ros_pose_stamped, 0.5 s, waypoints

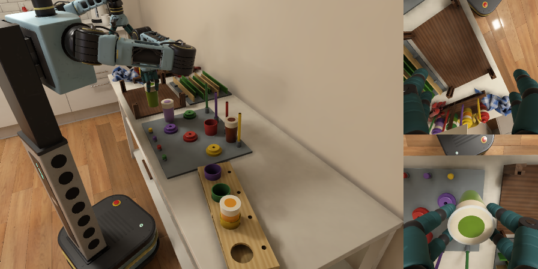R 361 -93 212, 0 0 -100, 38 92 0, 40, tips 19 -27 130, 19 29 131, -19 29 131, -19 -28 131. L 443 200 347, 4 3 -100, -62 78 0, 112, tips 19 66 131, 19 -66 131, -19 -66 131, -19 66 131. Base. Camera -314 -1065 707, 59 59 -55, 68 -73 -5
right_pose: {position: {x: 0.3609, y: -0.0928, z: 0.2115}, orientation: {x: 0.194, y: 0.981, z: 0.002, w: 0.001}}
right_gripper: {position: 0.0401}
right_thumb: {thumb_x: 0.0187, thumb_y: -0.0274, thumb_z: 0.1302}
right_index: {index_x: 0.0186, index_y: 0.0289, index_z: 0.1309}
right_middle: {middle_x: -0.0186, middle_y: 0.0289, middle_z: 0.1308}
right_ring: {ring_x: -0.0186, ring_y: -0.0279, ring_z: 0.1306}
left_pose: {position: {x: 0.4435, y: 0.1997, z: 0.3466}, orientation: {x: -0.329, y: 0.944, z: 0.008, w: 0.022}}
left_gripper: {position: 0.1117}
left_thumb: {thumb_x: 0.0185, thumb_y: 0.0661, thumb_z: 0.1310}
left_index: {index_x: 0.0186, index_y: -0.0661, index_z: 0.1310}
left_middle: {middle_x: -0.0186, middle_y: -0.0661, middle_z: 0.1310}
left_ring: {ring_x: -0.0186, ring_y: 0.0662, ring_z: 0.1310}
base: {forward: 0.0000, left: 0.0000, turn_left: 0.000}

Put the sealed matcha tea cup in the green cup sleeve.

right_pose: {position: {x: 0.3489, y: -0.2965, z: 0.2195}, orientation: {x: 0.194, y: 0.981, z: 0.001, w: 0.000}}
right_gripper: {position: 0.0252}
right_thumb: {thumb_x: 0.0188, thumb_y: -0.0121, thumb_z: 0.1257}
right_index: {index_x: 0.0186, index_y: 0.0046, index_z: 0.1231}
right_middle: {middle_x: -0.0186, middle_y: 0.0044, middle_z: 0.1230}
right_ring: {ring_x: -0.0186, ring_y: -0.0044, ring_z: 0.1230}
left_pose: {position: {x: 0.4433, y: 0.1986, z: 0.3470}, orientation: {x: -0.329, y: 0.944, z: 0.008, w: 0.022}}
base: {forward: 0.0000, left: -0.0001, turn_left: 0.000}
